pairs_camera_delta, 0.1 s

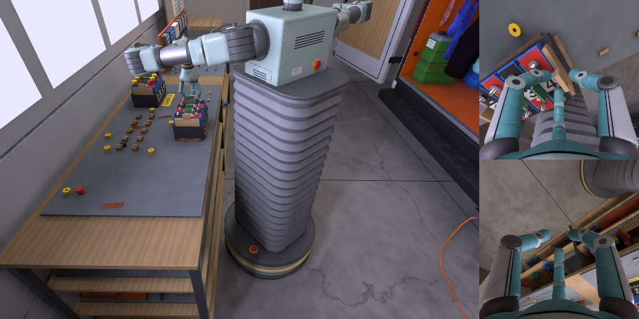R 310 -557 1456, -1 77 64, -94 21 -26, 34, tips 0 -25 146, 22 12 147, -22 12 147. L -239 -318 1289, 0 75 66, 1 -66 75, 32, tips 0 25 146, 20 -12 146, -20 -12 146. Base. Camera 729, 1 -77 -64

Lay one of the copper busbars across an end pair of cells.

R: position x=+0 y=+0 z=+0 rotation rx=+0.1 ry=+0.0 rz=+0.0 grip=+1 thumb thumb_x=+0 thumb_y=+0 thumb_z=+0 index index_x=+0 index_y=+1 index_z=+0 middle middle_x=-1 middle_y=+0 middle_z=+0 | L: position x=+0 y=-3 z=-2 grip=+1 thumb thumb_x=+0 thumb_y=+0 thumb_z=+1 index index_x=+1 index_y=+0 index_z=+0 middle middle_x=-1 middle_y=+0 middle_z=+0 | base forward=+0 left=+0 turn_left=+0.0
